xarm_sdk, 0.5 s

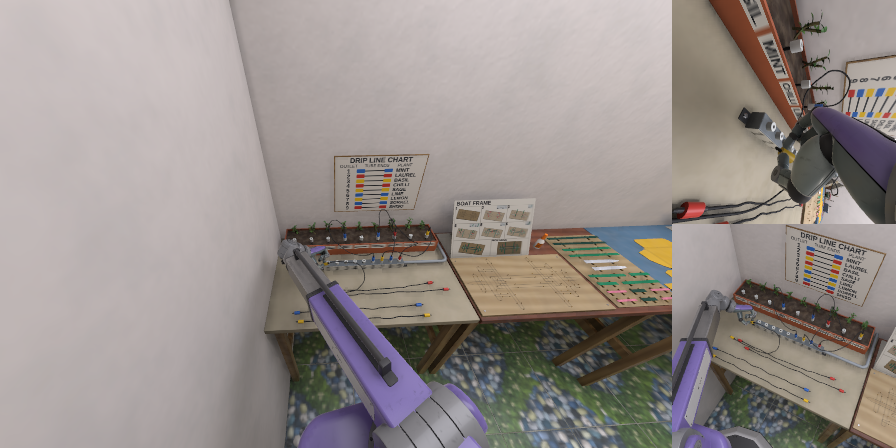R 698 48 83, -35 -52 -78, 86 -50 -5, 0, tips 18 37 103, 19 59 105, 7 32 70, -8 29 64, -17 31 56. Base. Camera 39 153 893, 74 -17 -64, -23 -97 0
arm.set_servo_cartesian([698.1, 48.0, 83.0, -176.3, 39.0, 62.2])
arm.set_gripper_position(0)
arm.move_thumb(17.7, 36.8, 103.5)
arm.move_index(18.7, 59.0, 104.6)
arm.move_middle(6.9, 32.4, 70.3)
arm.move_ring(-7.8, 29.2, 63.7)
arm.move_little(-17.1, 31.0, 56.3)
base.move(0.0, 0.0, 0.0)

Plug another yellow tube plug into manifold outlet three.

arm.set_servo_cartesian([711.3, 111.7, 48.3, -178.5, 17.7, 67.2])
arm.set_gripper_position(1)
arm.move_thumb(17.6, 44.8, 97.5)
arm.move_index(20.7, 49.0, 98.5)
arm.move_middle(6.9, 32.4, 69.3)
arm.move_ring(-8.1, 29.4, 62.8)
arm.move_little(-16.4, 31.0, 56.9)
base.move(0.1, 0.1, 0.0)
